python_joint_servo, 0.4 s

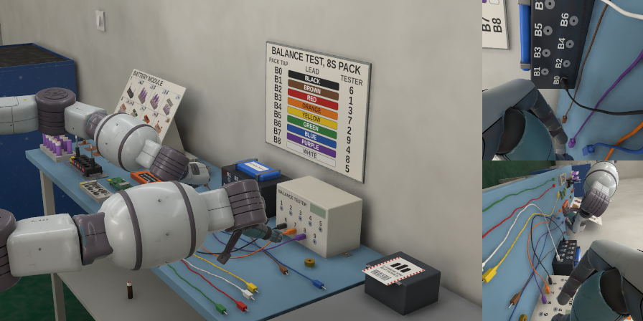R joints -47 93 84 78 147 -58 -131, 757 -660 150, 78 4 -62, 2 100 8, 5, tips 21 40 153, 24 77 155, 9 54 93. L joints 127 -5 -101 70 38 -112 54, 846 -109 55, 3 79 -62, -100 -3 -8, 6, tips 21 -39 153, 23 -77 155, 9 -55 92. Torso joints 275. Base. Camera -26 -1702 763, 53 78 -32, 83 -56 0
right.servo_j([-0.812, 1.630, 1.467, 1.369, 2.573, -1.014, -2.284])
right.gripper.move(0.005)
right.move_thumb(0.021, 0.040, 0.153)
right.move_index(0.024, 0.077, 0.155)
right.move_middle(0.009, 0.054, 0.093)
left.servo_j([2.211, -0.084, -1.768, 1.227, 0.666, -1.948, 0.938])
left.gripper.move(0.006)
left.move_thumb(0.021, -0.039, 0.153)
left.move_index(0.023, -0.077, 0.155)
left.move_middle(0.009, -0.055, 0.092)
torso.move(0.275)
base.move(0.000, 0.000, 0.000)

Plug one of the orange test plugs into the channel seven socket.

right.servo_j([-0.812, 1.629, 1.466, 1.371, 2.572, -1.012, -2.283])
right.move_index(0.023, 0.076, 0.154)
left.servo_j([2.190, -0.069, -1.744, 1.252, 0.620, -1.942, 0.916])
left.move_thumb(0.021, -0.040, 0.153)
left.move_index(0.024, -0.077, 0.155)
left.move_middle(0.009, -0.055, 0.093)
